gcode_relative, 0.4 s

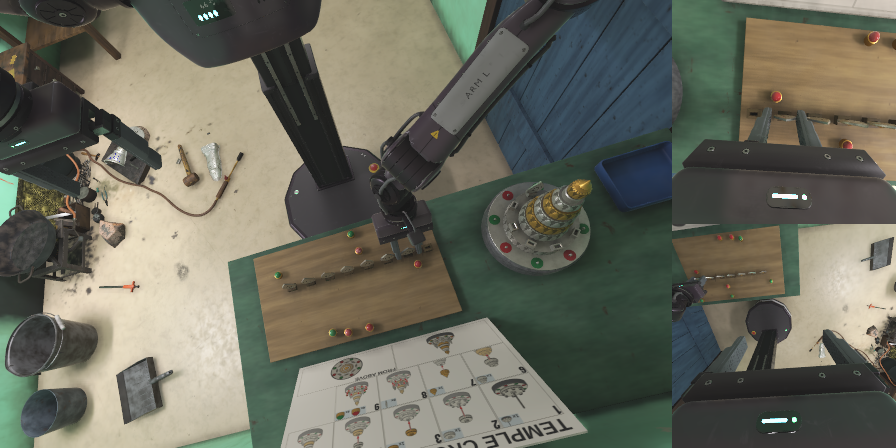R 363 -200 456, 0 0 -100, 0 -100 0, 110. L 472 163 42, 41 1 -91, 1 -100 -1, 35. Base. Camera 640 101 778, -35 -10 -93, 23 95 -19

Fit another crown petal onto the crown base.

T2 G91 G1 X0.0 Y0.0 Z0.0 A0.0 B0.0 C0.0 S0.3
